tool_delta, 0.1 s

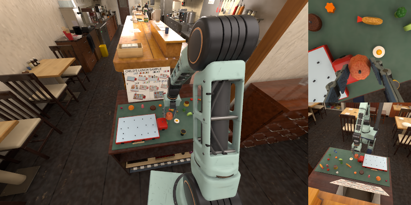R 110 599 463, 0 100 0, 100 0 6, 56. Base. Camera 707, 0 71 70, 100 0 0

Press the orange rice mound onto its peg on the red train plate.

R501445500500500502491 B500500500
